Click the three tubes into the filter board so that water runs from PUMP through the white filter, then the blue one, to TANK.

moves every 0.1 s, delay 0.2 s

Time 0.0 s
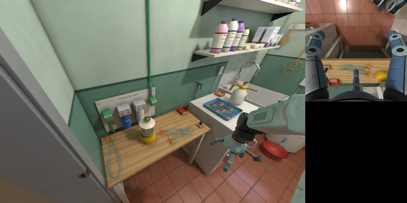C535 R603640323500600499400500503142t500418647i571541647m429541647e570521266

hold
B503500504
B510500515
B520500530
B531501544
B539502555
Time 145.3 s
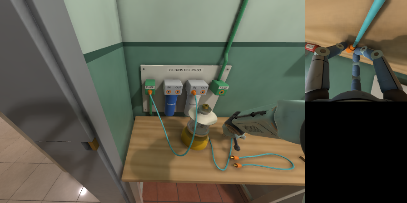C535 R620627350546578542429504571014t500470648i504502644m491506647e564523262

Rt500515494i498497499
Rt500515494i497492498
Rt500515493i497489496m502497499
Rt500515493m503496499
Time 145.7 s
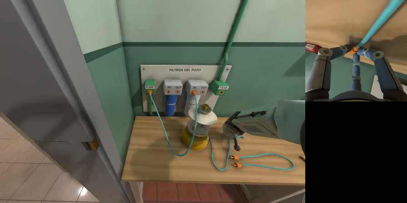C535 R620627350546578542429504571011t500480645i505508646m490507647e564523262

Ri497491497m504494498
hold
hold
R504497505500501501500
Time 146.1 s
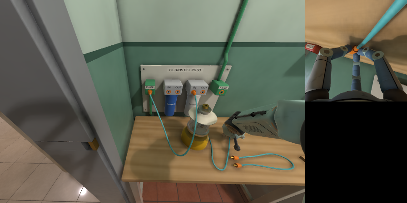C535 R620627350546578542429504571011t500481645i505508646m491506648e564523262

R509491511500503502500
R515483516500505502500
R518475518500507502500
R519469517500509502500
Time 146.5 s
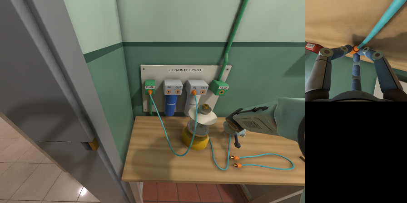C535 R623624353546579540431503573011t500481645i505508646m491506648e565524263

R520465516500510502500
R522463512500512501500m501497498
R523462508500513501500
R523463503500515501500m500495498
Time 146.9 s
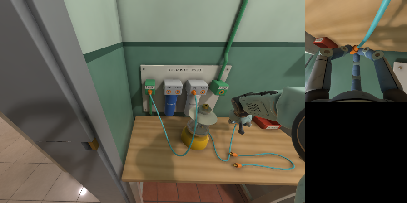C535 R631611360549581533442501581011t500481645i505508647m491506648e567526266

R525463499500517501500m501493497
R527467492500518501500m502491497
R529471486501520500500m503490496
R529481479501521500500
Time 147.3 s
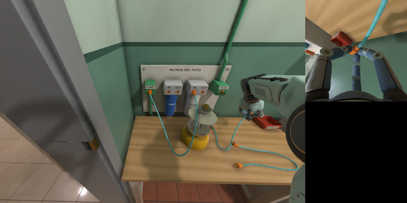C535 R642595361553582521462500593011t500481645i505509647m490507647e570528270

R529492473500521500500
R525505470500518500500
R519517469500515500500
R513527471500511500500
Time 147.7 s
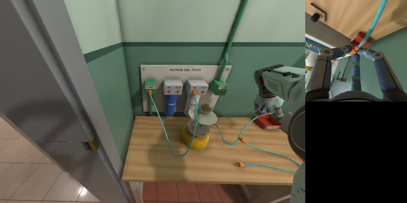C535 R654588350557582505492500600011t500481645i505509647m490506647e575531272

R507534476499507500500
R502539480
R498541485500500500500
R494539490500497500500
